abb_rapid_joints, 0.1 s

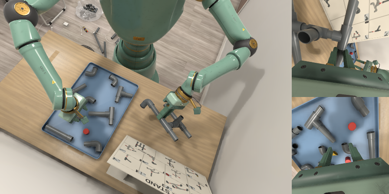R joints 106 33 -125 74 -87 70 -49, 571 -242 84, -3 10 -99, 88 -47 -8, 50. L joints 74 46 -77 105 -135 53 75, 582 112 158, 51 -51 -70, 24 -70 68, 20. Torso joints 290. Base. Camera 802 -46 921, -37 11 -92, -3 99 12
T_ROB_R: MoveAbsJ [105.8,32.8,-125.5,74.4,-86.9,70.0,-48.7], vmax, fine, tool0;
T_ROB_R: g_MoveTo 50.3;
T_ROB_L: MoveAbsJ [74.2,45.5,-76.5,105.0,-134.6,52.9,74.8], vmax, fine, tool0;
T_ROB_L: g_MoveTo 19.9;
Set_torso [289.9];
Set_base [0.0,0.0,0.0];

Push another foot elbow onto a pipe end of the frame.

T_ROB_R: MoveAbsJ [106.1,34.6,-126.4,78.0,-94.5,68.4,-45.4], vmax, fine, tool0;
T_ROB_L: MoveAbsJ [74.3,45.5,-76.7,105.0,-134.7,53.0,74.9], vmax, fine, tool0;
T_ROB_L: g_MoveTo 0.0;
